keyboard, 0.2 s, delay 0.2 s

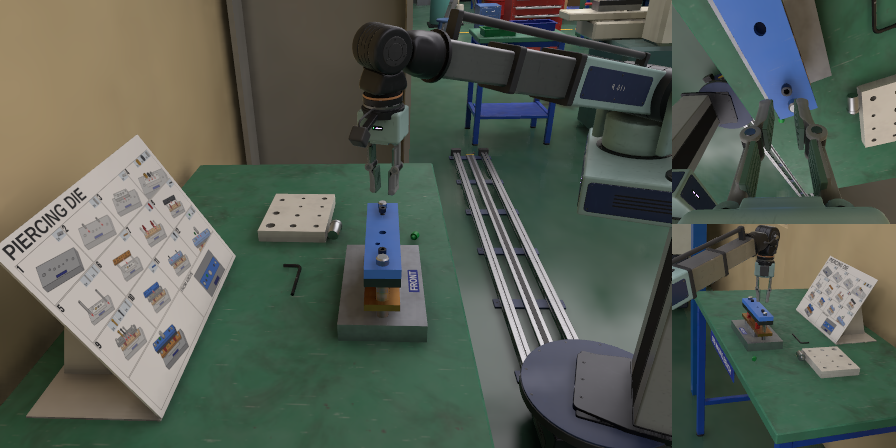R 69 367 847, 2 100 4, -91 0 42, 20. Base. Camera 556, -2 46 89, 100 4 0

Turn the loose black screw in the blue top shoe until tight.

> d1 f1 s1 k1 q15
